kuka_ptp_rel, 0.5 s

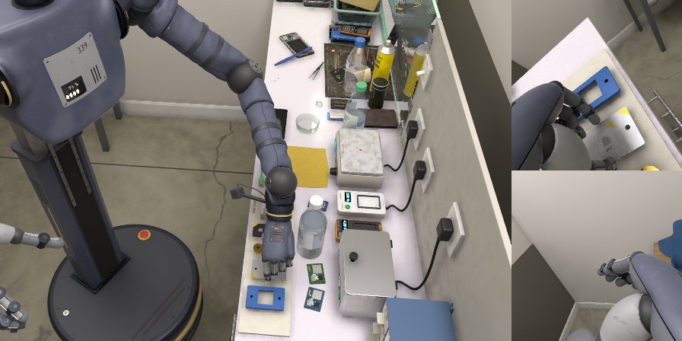R joints 59 105 -44 144 46 -63 140, 460 -372 500, 76 36 -54, 45 -89 3, 96, tips 15 -12 123, 21 106 124, 4 106 125, -13 107 122, -28 104 102. L joints 44 27 -67 72 68 -43 -28, 558 69 28, 0 0 -100, -49 87 0, 26, tips 15 -18 124, 15 -76 125, 7 -43 74, -10 -40 66, -22 -39 60. Torso joints 778. Base. Camera 896 -499 1097, -38 56 -74, 83 56 1

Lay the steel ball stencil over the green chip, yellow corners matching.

L: PTP_REL {A1 -0.15, A2 -0.30, A3 -0.01, A4 -0.66, A5 0.18, A6 0.29, A7 -0.51}
L: GRIP(18.1)
L: SET_thumb({thumb_x -0.6, thumb_y -6.1, thumb_z 0.0})
L: SET_index({index_x 0.0, index_y 5.0, index_z 0.0})
